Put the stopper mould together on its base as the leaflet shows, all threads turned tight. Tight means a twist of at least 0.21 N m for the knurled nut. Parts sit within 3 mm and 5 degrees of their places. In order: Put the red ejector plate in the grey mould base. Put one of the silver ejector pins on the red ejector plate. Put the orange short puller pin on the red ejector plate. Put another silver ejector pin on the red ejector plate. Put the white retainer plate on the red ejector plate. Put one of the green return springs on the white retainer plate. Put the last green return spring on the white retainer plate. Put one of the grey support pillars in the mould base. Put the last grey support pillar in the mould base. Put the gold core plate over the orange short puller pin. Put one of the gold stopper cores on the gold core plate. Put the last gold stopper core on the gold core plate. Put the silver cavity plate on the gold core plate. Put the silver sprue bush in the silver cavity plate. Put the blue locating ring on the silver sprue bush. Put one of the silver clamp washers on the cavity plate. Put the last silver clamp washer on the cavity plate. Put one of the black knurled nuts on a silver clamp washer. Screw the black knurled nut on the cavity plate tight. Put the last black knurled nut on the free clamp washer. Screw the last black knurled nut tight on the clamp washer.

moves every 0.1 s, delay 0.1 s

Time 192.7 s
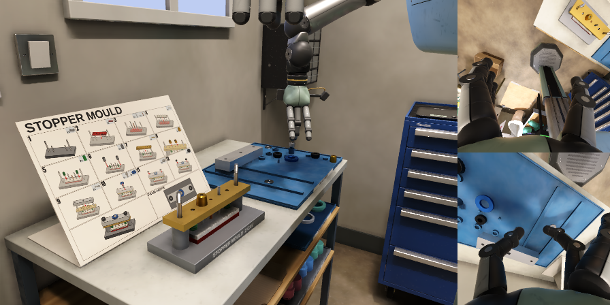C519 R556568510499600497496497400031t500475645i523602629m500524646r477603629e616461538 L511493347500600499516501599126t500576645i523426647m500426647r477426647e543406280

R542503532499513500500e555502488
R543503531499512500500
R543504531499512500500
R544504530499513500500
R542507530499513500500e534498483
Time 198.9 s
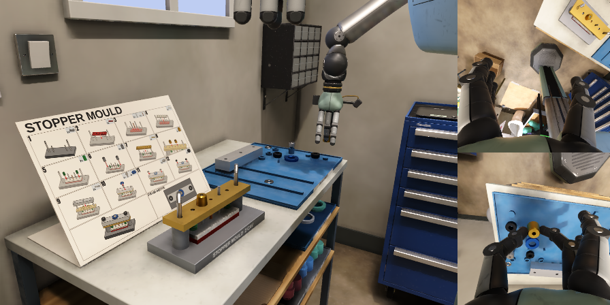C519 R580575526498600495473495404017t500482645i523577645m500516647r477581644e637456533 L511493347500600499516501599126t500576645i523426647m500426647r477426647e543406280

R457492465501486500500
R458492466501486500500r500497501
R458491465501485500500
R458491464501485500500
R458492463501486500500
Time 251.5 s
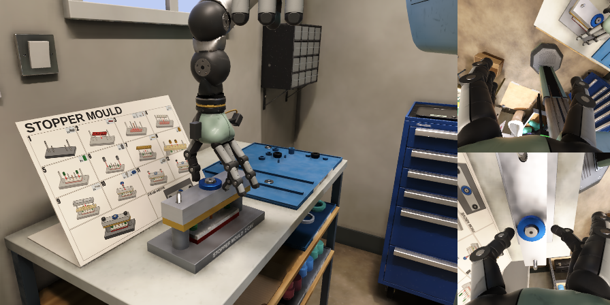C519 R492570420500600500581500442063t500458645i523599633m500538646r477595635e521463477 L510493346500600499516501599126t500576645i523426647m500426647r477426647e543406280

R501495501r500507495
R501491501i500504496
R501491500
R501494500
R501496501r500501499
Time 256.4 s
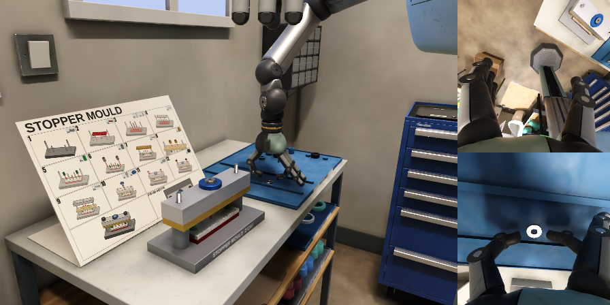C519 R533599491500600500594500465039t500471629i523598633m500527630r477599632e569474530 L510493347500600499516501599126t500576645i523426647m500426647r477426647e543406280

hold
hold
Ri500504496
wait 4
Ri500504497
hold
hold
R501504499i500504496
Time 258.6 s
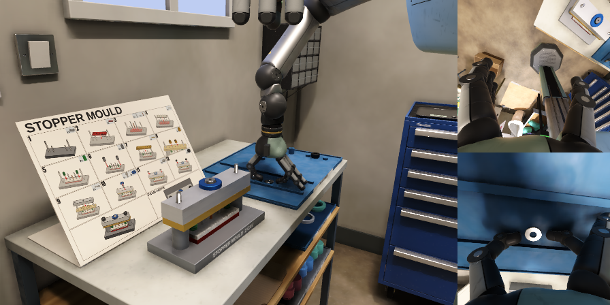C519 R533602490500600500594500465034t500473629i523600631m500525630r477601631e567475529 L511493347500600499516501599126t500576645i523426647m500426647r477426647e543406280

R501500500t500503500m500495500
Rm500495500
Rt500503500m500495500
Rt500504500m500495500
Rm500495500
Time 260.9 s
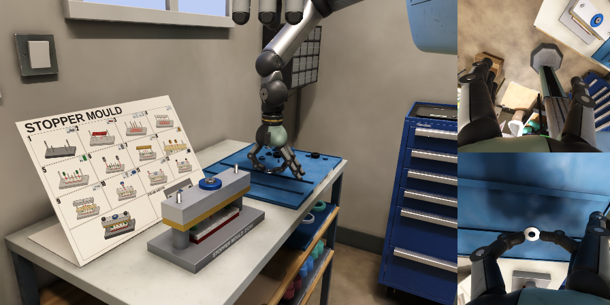C519 R532590489500600500593500464021t500477629i523592638m500516630r477592638e571470531 L510493347500600499516501599126t500576645i523426647m500426647r477426647e543406280

R491455482500501499500e490480498
R485459473500502499500
R480467464500503499500
R476477458500504500500
R475485455501504500500
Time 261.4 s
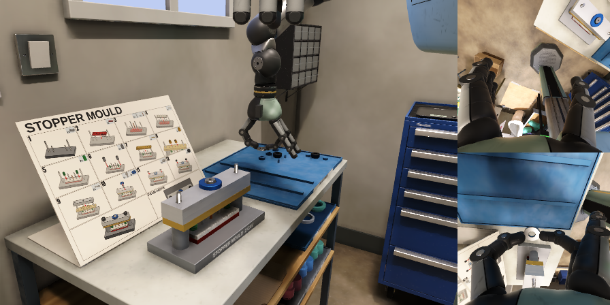C519 R523570474500600500592500460021t500477629i523592638m500516630r477592638e559463526 L511493347500600499516501599126t500576645i523426647m500426647r477426647e543406280

R474490454500503500500e455499466
R474492454500503500500e458499464
R474492454500504500500e461499462
R474492453500504500500
R474492454499503500500
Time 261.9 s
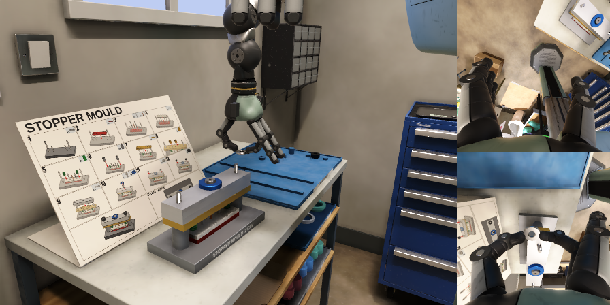C519 R507566448501600501589500454021t500477629i523592638m500516630r477592638e537462506 L510493346500600499516501599126t500576645i523426647m500426647r477426647e543406280

R475493455499503500500
R475493455500504501500
R475493454500504501500
R474492454500504501500
R474492454500503500500e482490448
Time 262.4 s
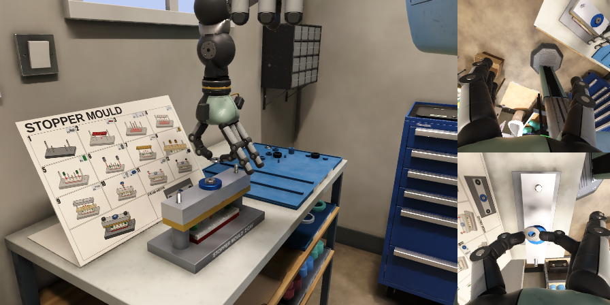C519 R492562423500600500585500447021t500477629i523592638m500516630r477592638e523463482 L510493346500600499516501599126t500576645i523426647m500426647r477426647e543406280

R475492456500503500500e484486446
R475493458500504501500e488493448
R479496462499503501500
R483499470499502501500
R489507481
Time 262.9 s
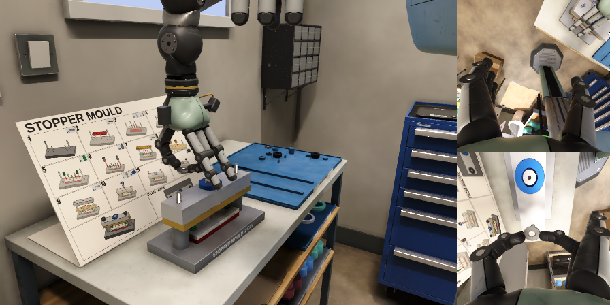C519 R478560401501600500582500443021t500477629i523592638m500516630r477592638e518460457 L510493346500600499516501599126t500576645i523426647m500426647r477426647e543406280

R495512490500501501500
R499510497
R500506500
hold
R502500501
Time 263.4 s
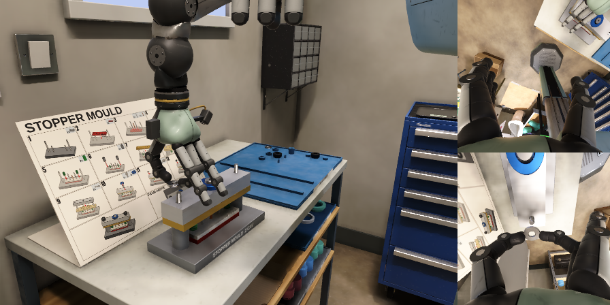C519 R476565398500600500581500442021t500477629i523592638m500516630r477592638e518463452 L510493346500600499516501599126t500576645i523426647m500426647r477426647e543406280

hold
hold
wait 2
R502499502
hold
R502499502
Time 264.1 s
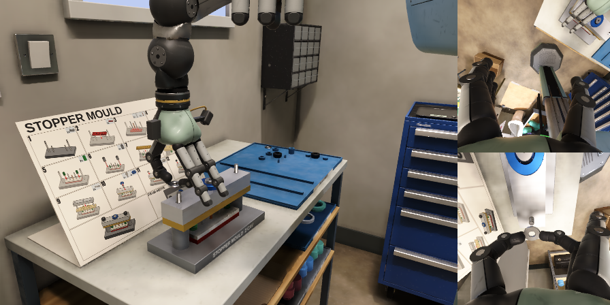C519 R476565398500600500581500442021t500477629i523592638m500516630r477592638e518463452 L510493346500600499516501599126t500576645i523426647m500426647r477426647e543406280

hold
hold
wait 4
R503503503501500500500
R505507505
R504509505
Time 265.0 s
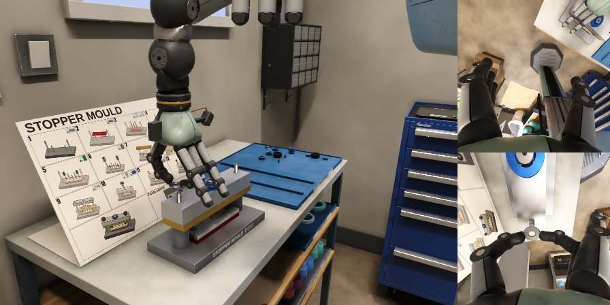C519 R477566399500600501582501442021t500477629i523592638m500516630r477592638e518464452 L510493346500600499516501599126t500576645i523426647m500426647r477426647e543406280

R503508504
R502508502501500501500
R502507501
R502509500
R501510501
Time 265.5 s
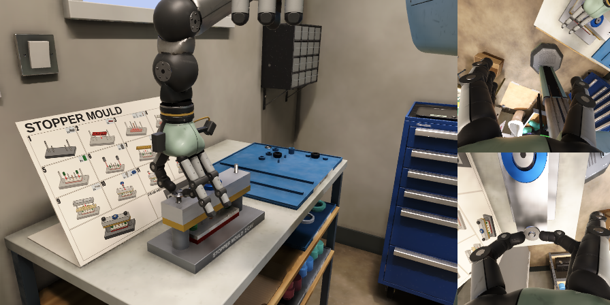C519 R478571400499600502581502442021t500477629i523592638m500516630r477592638e518467452 L510493346500600499516501599126t500576645i523426647m500426647r477426647e543406280

R501507501
R501504501
hold
hold
R502499501
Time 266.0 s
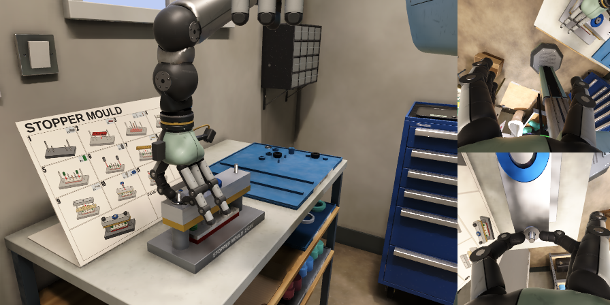C519 R477574400499600502582502442021t500477629i523592638m500516630r477592638e518469451 L510493346500600499516501599126t500576645i523426647m500426647r477426647e543406280

hold
Rt500503499m500497499
Rt500501500m500499500
Rt500499500m500501500
hold
Rt500498500m500502500
Rt500497500i500504497m500505500r500504497
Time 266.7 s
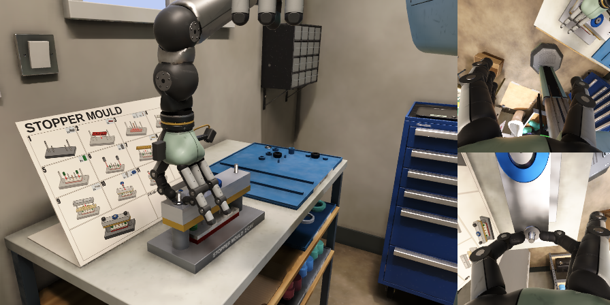C519 R477574400499600502582502442023t500477629i523592638m500517630r477592638e518469451 L510493346500600499516501599126t500576645i523426647m500426647r477426647e543406280

Rt500494500i500507494m500508500r500507494
Rt500494500m500509500
Rt500497500i500507494r500507494
hold
Rr500504497
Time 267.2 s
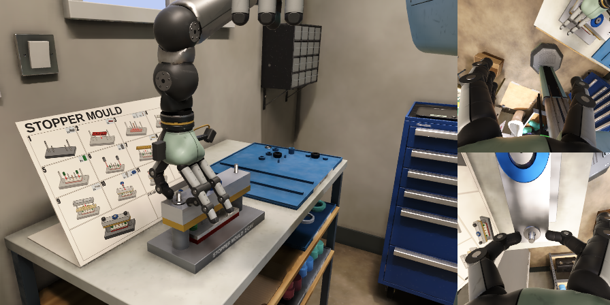C519 R477574400499600502582502442038t500471629i523601631m500527630r477601631e518469451 L510493346500600499516501599126t500576645i523426647m500426647r477426647e543406280

Ri500502498
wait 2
R502497501
R502491501
R501482503
R502471509
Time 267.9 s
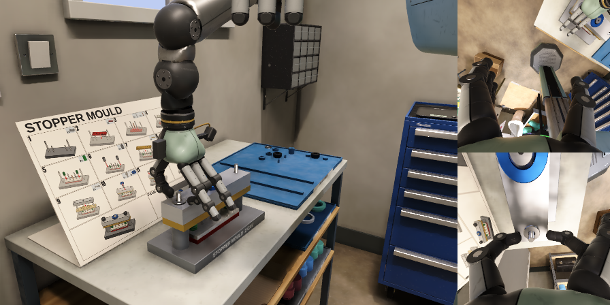C519 R478572400499600502581502442038t500471629i523603629m500527630r477603629e518467453 L510493346500600499516501599126t500576645i523426647m500426647r477426647e543406280

R504464518
R507471533499498499500
R509484547499497499500e505484544 Le498500501
R510497553500497500500
R510504554500497500500
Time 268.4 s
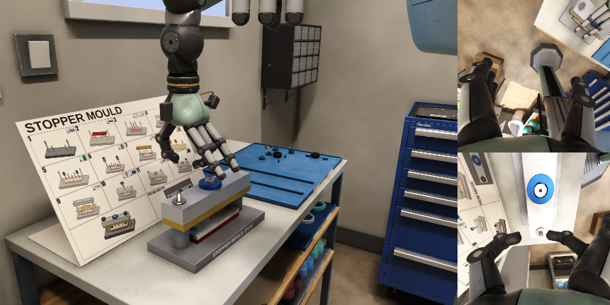C519 R480559417499600501583501444038t500471629i523603629m500527630r477603629e520457474 L510493346500600499516501599126t500576645i523426647m500426647r477426647e543406280

R510509553
R509509553500498500500
R510509554500497500500
R510508553500497500500
R510508554500497500500e520498534
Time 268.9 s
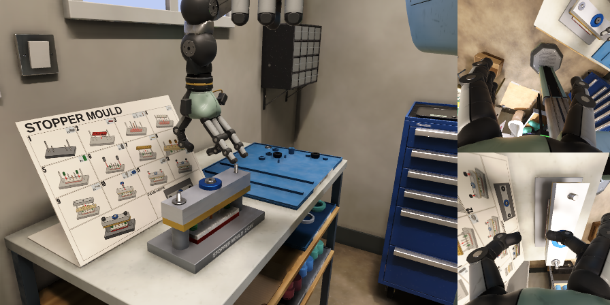C519 R486564446499600501586501449038t500471629i523603629m500527630r477603629e530458497 L510493346500600499516501599126t500576645i523426647m500426647r477426647e543407279

R511509554500497500500e521498532
R511509554500497500500e522500531
R511508552500497500500e522501529
R513508552500497500500e524502527
R514508552500498500500e524501525
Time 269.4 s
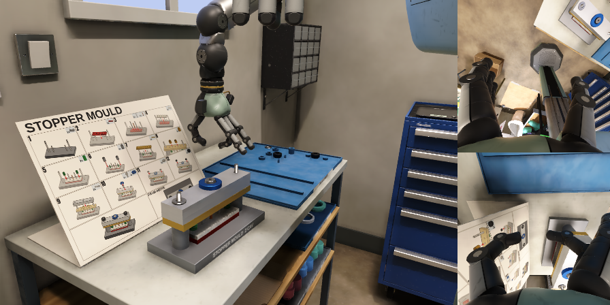C519 R492569475500600501589501454038t500471629i523603629m500527630r477603629e544458514 L510493346500600499516501599126t500576645i523426647m500426647r477426647e543406279

R515509552500498500500e524501522
R516509551500497500500e525503520
R518508550500497500500e524501519
R519508551500497500500e524503518
R520508550500497500500e527509517
